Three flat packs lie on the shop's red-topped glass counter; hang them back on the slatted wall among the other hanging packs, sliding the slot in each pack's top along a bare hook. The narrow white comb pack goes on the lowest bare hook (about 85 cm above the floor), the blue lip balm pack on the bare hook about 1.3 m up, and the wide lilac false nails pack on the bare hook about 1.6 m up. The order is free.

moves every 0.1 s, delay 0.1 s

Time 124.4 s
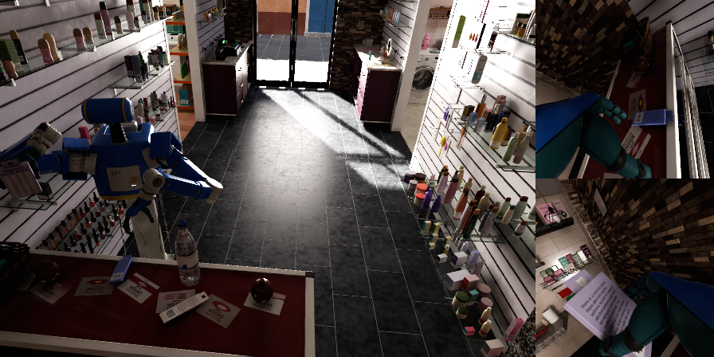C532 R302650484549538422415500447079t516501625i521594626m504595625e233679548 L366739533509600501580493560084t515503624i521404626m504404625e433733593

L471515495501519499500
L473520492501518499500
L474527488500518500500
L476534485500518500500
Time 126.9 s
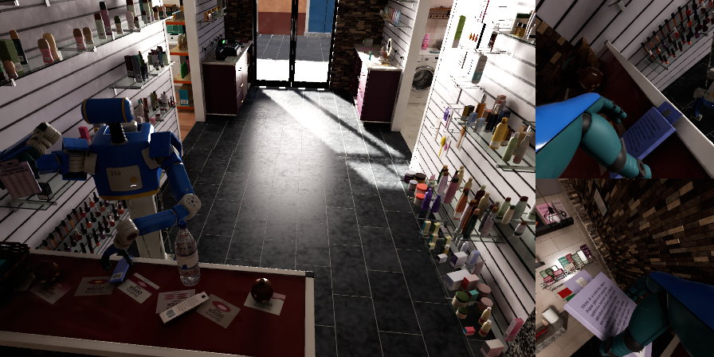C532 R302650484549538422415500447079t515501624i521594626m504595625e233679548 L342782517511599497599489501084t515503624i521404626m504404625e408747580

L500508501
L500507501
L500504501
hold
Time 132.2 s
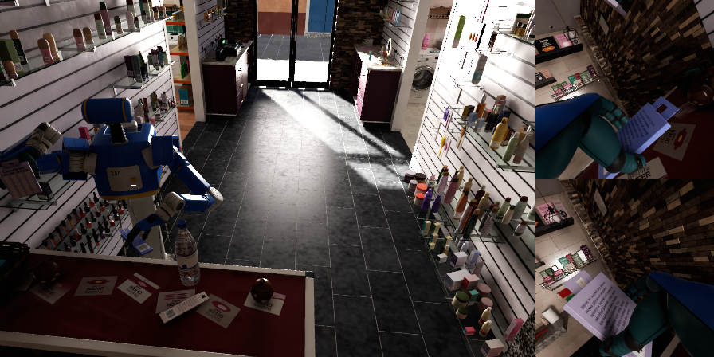C532 R302650484549538422415500447079t515501625i521594626m504595625e233679548 L366748519452583473536547581054t516490624i521420625m504420625e429761614

L504493501499485510500
L503493502499485510500
L503493502500485511500
L503493501500485511500
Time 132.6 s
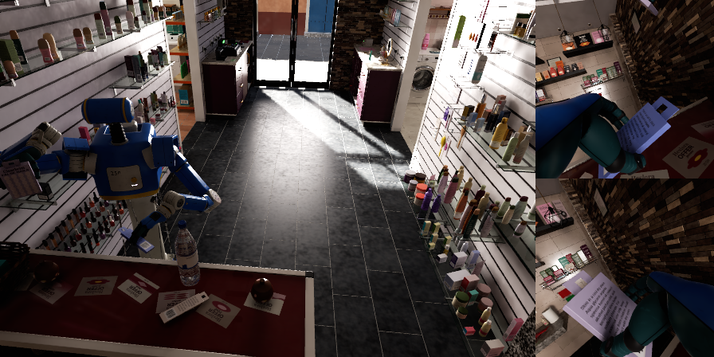C532 R302650484549538422415500447079t515500624i521594626m504595625e233679548 L368744519446574460505551586054t516490624i521420625m504420625e423769621

L503493501500485510500
L502493501500485510500e473521503
L502493501500484511500
L502493501500484511500
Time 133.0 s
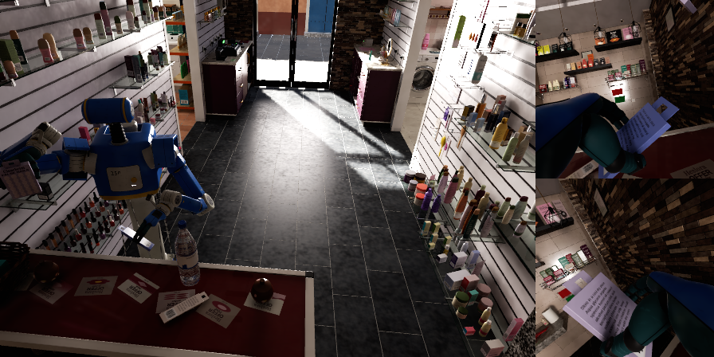C532 R302650484549538422415500447079t515500624i521594626m504595625e233679548 L369741518445565447477549584054t516490624i521420625m504420625e412778623

L502493502500485510500
L502493502500485510500
L502493501499485510500
L502493501500485510500
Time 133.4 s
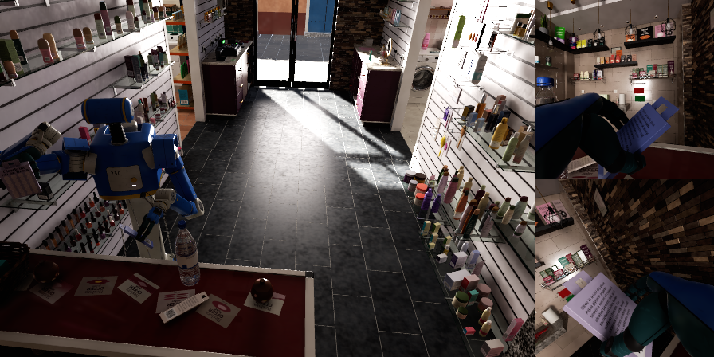C532 R302650484549538422415500447079t515500624i521594626m504595625e233679548 L371739518449556434451544575054t516490624i521420625m504420625e398785623

L502492501500485511500e479505495
Rt502517500 L502493501500485511500e493501495
L503493501500485510500e498499493
L503493501500485510500e500497490
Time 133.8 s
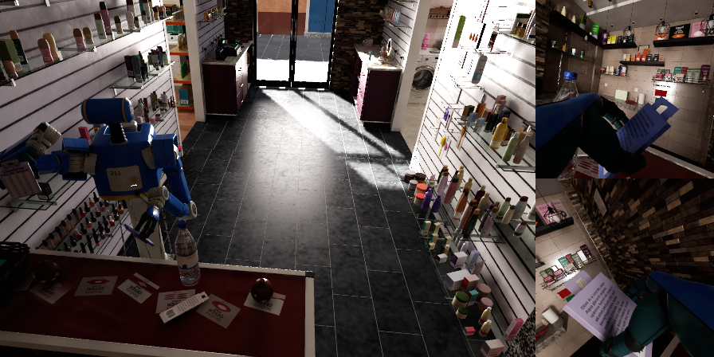C532 R302650484549538422415500447079t515500624i521594626m504594625e233679548 L372736517457548424428533561054t516490624i521420625m504420625e392786620

L502493501500485510500e501495488
L502492501500485510500e502494485
L502492501500485511500e504492482
L502493501500484511500e503491480
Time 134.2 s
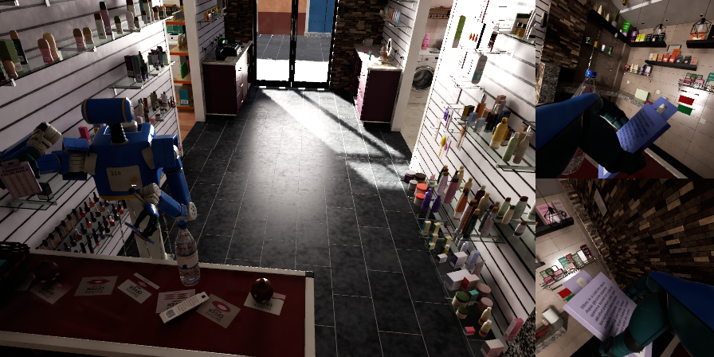C532 R302650484549538422415500447079t516500624i521594626m504594625e233679548 L373733517467543416414523546054t516490624i521420625m504420625e393784616

L502493501500484510500e497492479
L502492501500485510500e497490477
L501492500500485511500e501487474
L502493500500486510500e498487476
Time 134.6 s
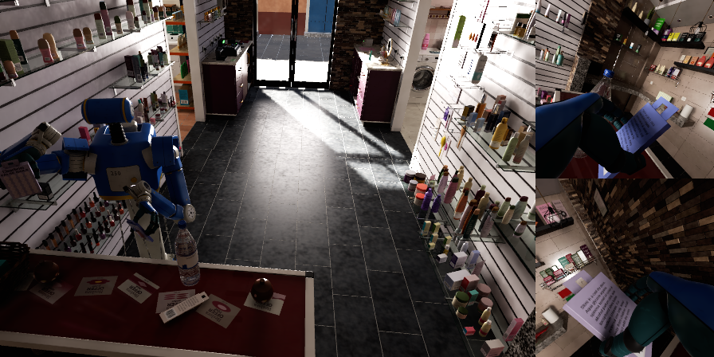C532 R302650484549538422415500447079t516500624i521594626m504594625e233679548 L375730517481538409403508524054t516490624i521420625m504420625e393780608

L501495501500492506500
hold
hold
hold
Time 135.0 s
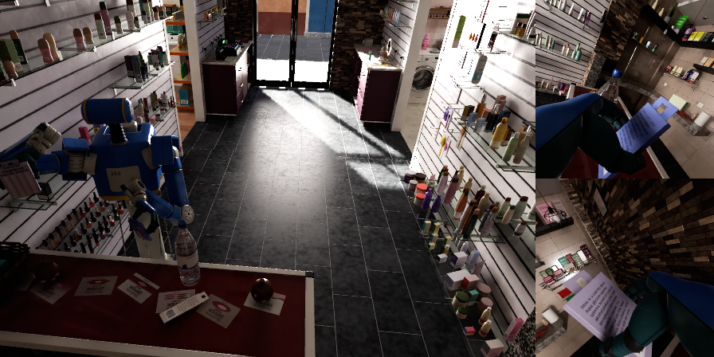C532 R302650484549538422415500447079t516500624i521594626m504594625e233679548 L375729516488537408401500514054t516490624i521420625m504420625e392777601

Lt502483499i499511499
hold
B496504500
B489511500
